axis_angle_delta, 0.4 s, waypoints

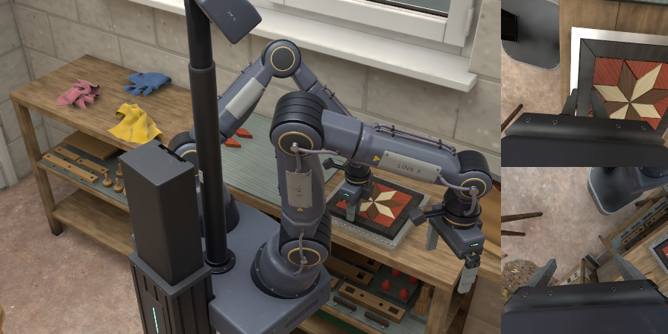R 180 -473 301, -1 0 -100, 44 90 0, 110. L 407 -74 49, 0 0 -100, 98 20 0, 25. Base. Camera -657 -836 1174, 53 60 -60, 73 -68 -3

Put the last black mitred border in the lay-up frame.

right position: 0.0 0.0 0.0
left position: 0.1 0.0 -0.4; gripper: 4.0
base: 0.0 -0.1 0.0
